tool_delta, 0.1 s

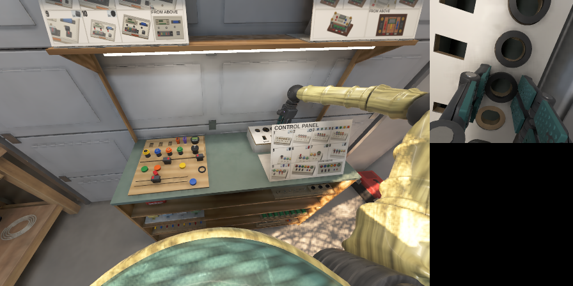R 443 579 756, -1 100 0, -11 -1 99, 40. Base. Head -10 44. Camera 1518, 0 69 72, 100 0 0

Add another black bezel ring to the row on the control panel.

R499499500500500500515 B500500500
